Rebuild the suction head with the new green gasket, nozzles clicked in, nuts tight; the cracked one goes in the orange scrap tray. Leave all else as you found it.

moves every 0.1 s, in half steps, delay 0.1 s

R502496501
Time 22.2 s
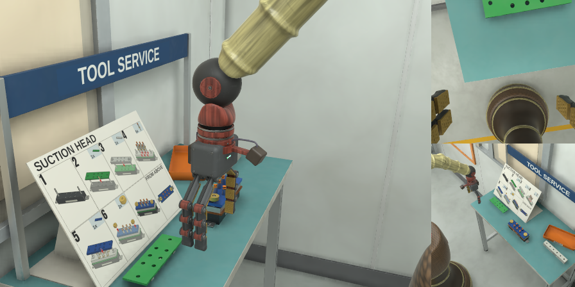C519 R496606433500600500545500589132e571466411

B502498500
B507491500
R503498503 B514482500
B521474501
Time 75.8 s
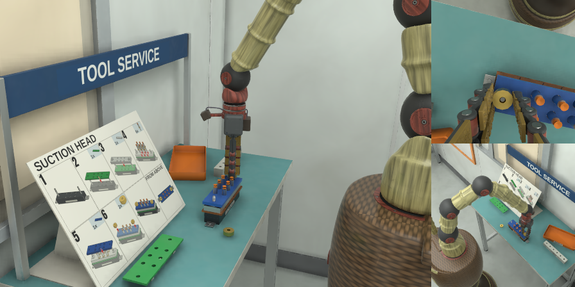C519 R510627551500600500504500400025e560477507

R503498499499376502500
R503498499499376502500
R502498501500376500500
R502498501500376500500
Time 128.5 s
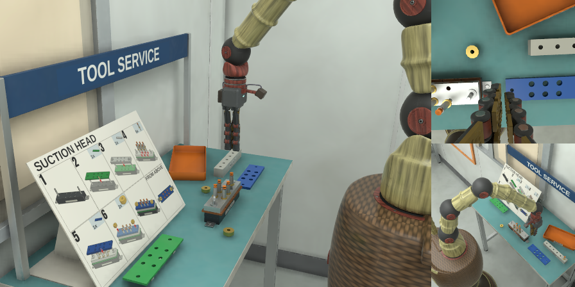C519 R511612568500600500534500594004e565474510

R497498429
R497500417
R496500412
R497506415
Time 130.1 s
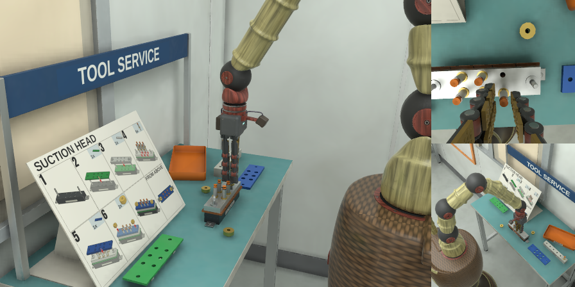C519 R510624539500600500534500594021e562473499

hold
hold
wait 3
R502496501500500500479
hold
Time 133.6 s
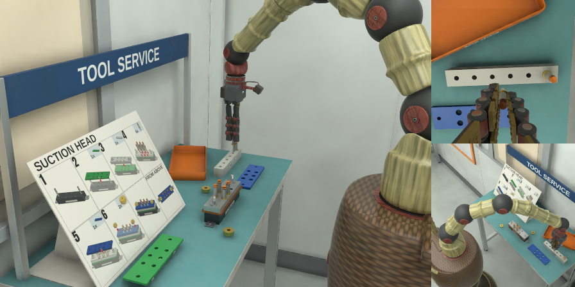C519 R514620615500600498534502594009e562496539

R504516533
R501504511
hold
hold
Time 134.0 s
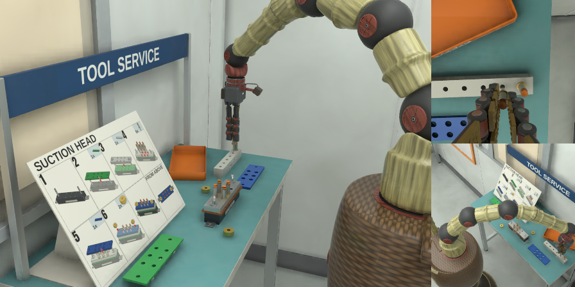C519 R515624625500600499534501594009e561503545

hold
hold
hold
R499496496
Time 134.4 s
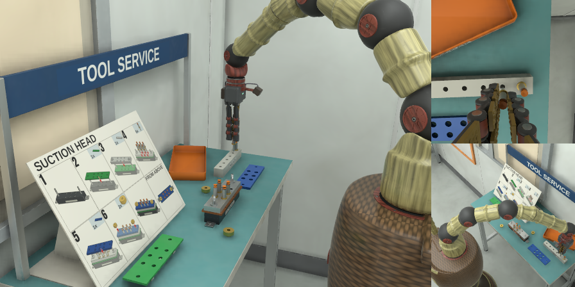C519 R515624625500600500534500594009e561503545

R500496494
hold
hold
hold
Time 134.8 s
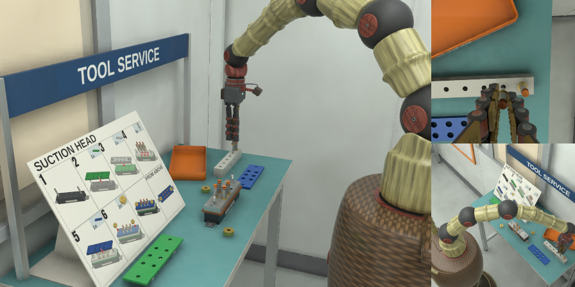C519 R514624624500600500534500594009e561503545

hold
R501498498
R501502498
R501504496
R501506496
R501506496
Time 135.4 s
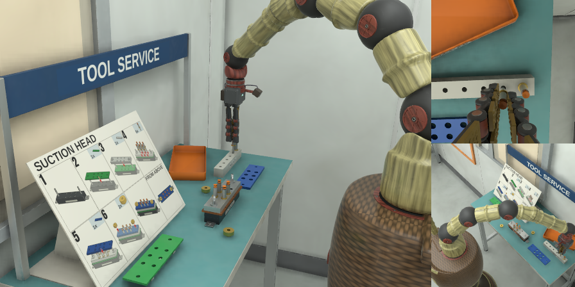C519 R514625624500600499534500594009e561504545

R501506498
R501506498
R501506498
R501506496
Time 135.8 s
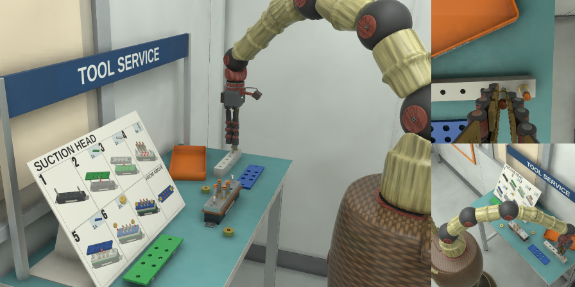C519 R514627624500600500534500594009e561505546

R501506496
R501506496
R501506496
R501506496
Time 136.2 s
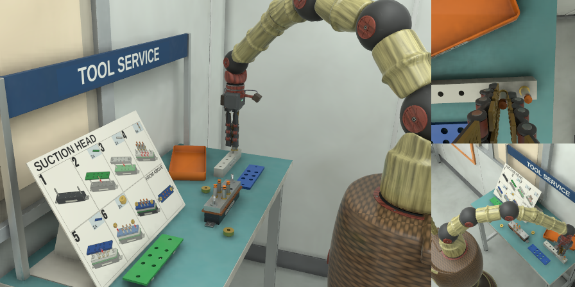C519 R514629624500600500534500594009e560506546

R501506498
R501508498
hold
R501500496
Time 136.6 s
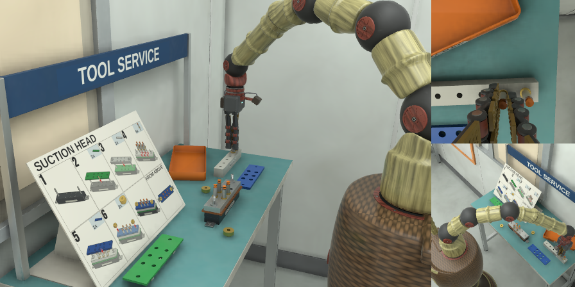C519 R514632624500600499534501594009e560507547

hold
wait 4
R501494496
hold
hold
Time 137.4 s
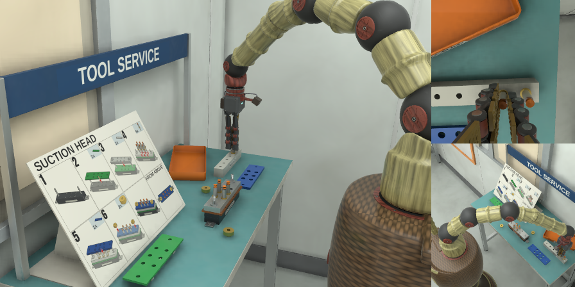C519 R514632624500600500534500594009e560507547

hold
R501496496500500500511
hold
hold
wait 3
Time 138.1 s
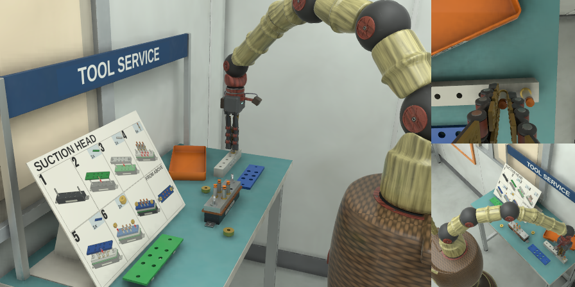C519 R514632624500600500534500594011e560507546

hold
hold
R501492498
R501470498
R500448494
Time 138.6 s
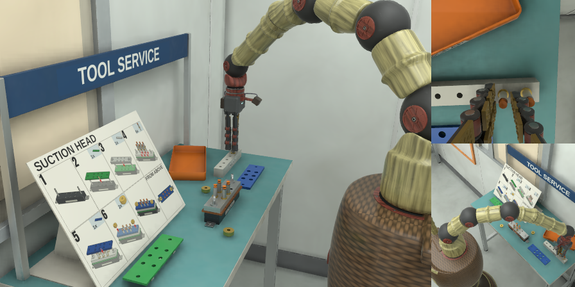C519 R514632624500600500534500594021e560507546

R496440467
R491448432
R485464396
R480478371
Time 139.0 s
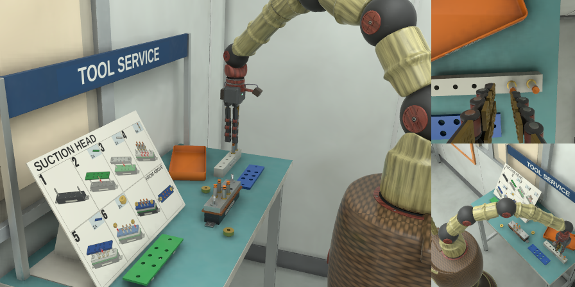C519 R513622618500600500534500594021e561498540

R479488356
R477488355
R479488356
R479488356
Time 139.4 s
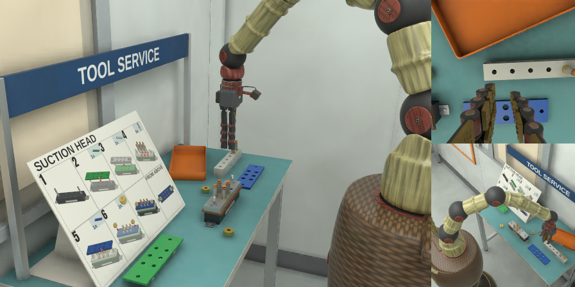C519 R509619590500600501534499594021e561485524

R480490354
R478490353
R477490355
R477492361
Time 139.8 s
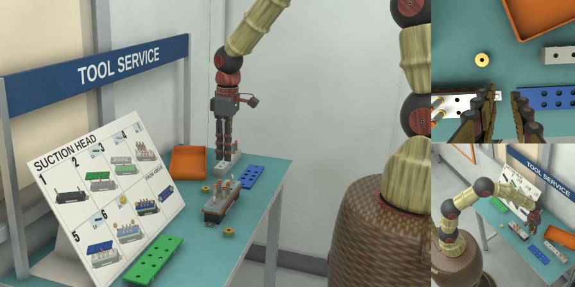C519 R505618560500600501534499594021e561476508

R484510385498500499500
R488526416
R495536454
R497536484
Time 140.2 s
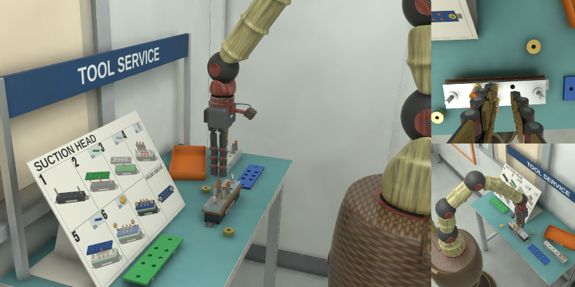C519 R501620536500600501534499594021e560473496

R502530501
R503522503
hold
hold
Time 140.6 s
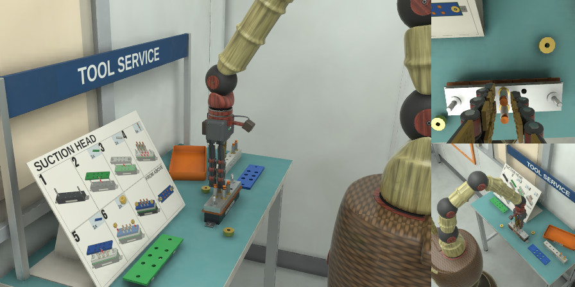C519 R501626534500600500534500594021e556476498

hold
R502498501
hold
hold
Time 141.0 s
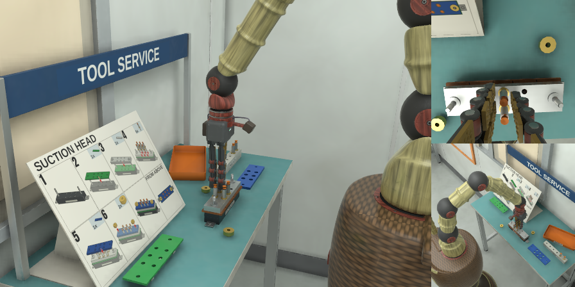C519 R501627534500600500534500594021e556476498

R502498501
R503498503
hold
hold
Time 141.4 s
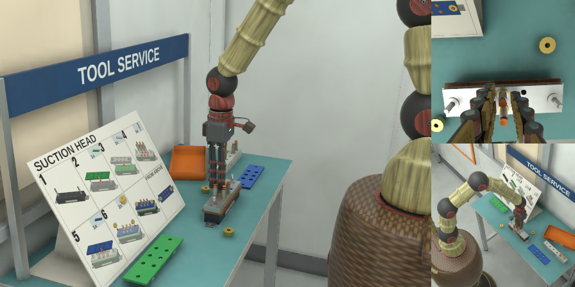C519 R501627535500600500534500594021e556476498

hold
R502498501500500500479
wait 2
R503496499
hold
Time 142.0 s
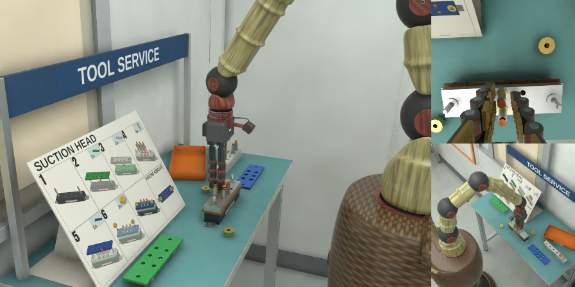C519 R501627535500600500534500594020e556477498

hold
hold
hold
hold
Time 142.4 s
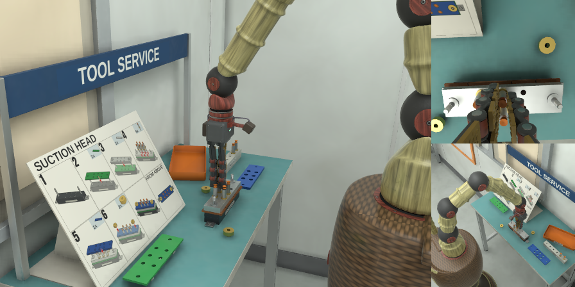C519 R501627535500600500534500594009e556477498

hold
R502490501
R502476501
R502458501
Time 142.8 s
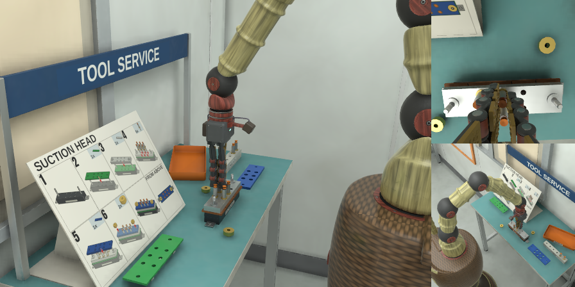C519 R501627535500600500534500594009e556476498

R502444501
R504444512
R509454537
R512472572
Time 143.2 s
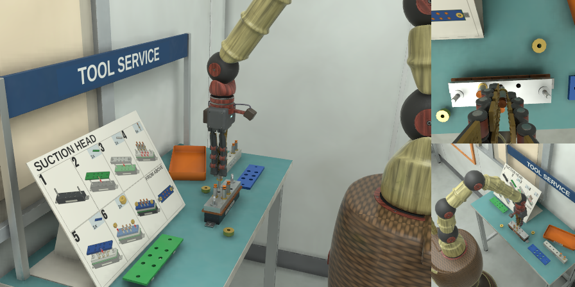C519 R501617536500600500534500594008e561472496

R514490608
R520504629
R521510638
R523510637
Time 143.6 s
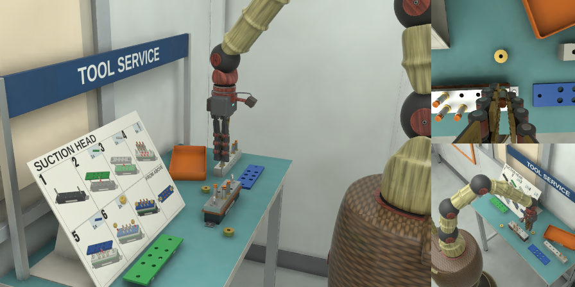C519 R504616559500600499534501594008e561475505

R523510637
R523512637
R521512638
R520512634
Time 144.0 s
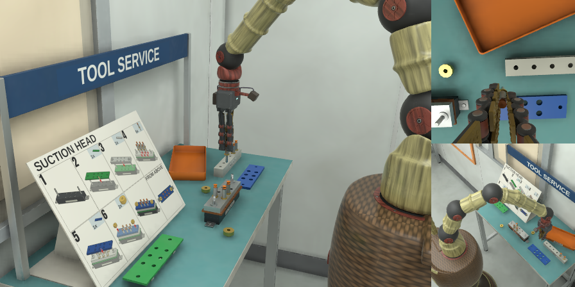C519 R508619588500600499534501594008e560483522

R518512627
R517514607
R512516576
R507514542
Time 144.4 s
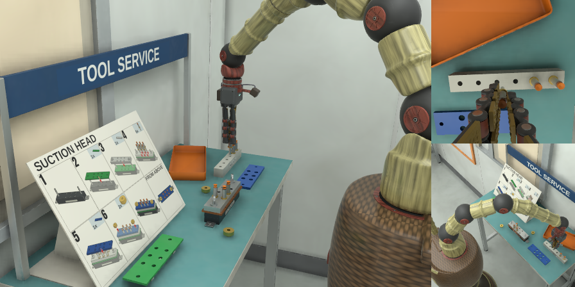C519 R511622613500600499534501594008e560496537

R501506515
R500496500502500501500
R499494496
hold
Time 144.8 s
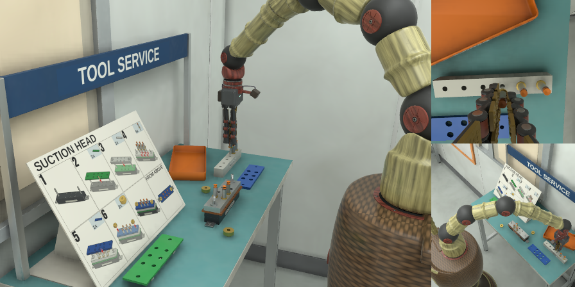C519 R512624616500600500534500594008e560499540

hold
hold
R499496496
hold
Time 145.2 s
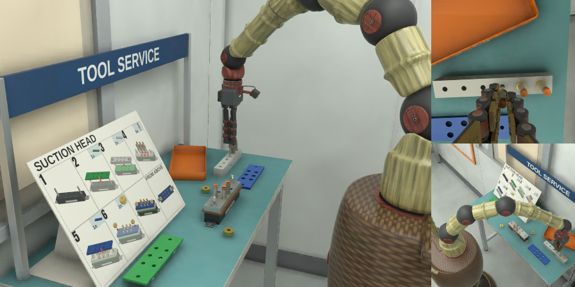C519 R512624617500600500534500594008e560500541

hold
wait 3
R501498498
R501502498
R501506496
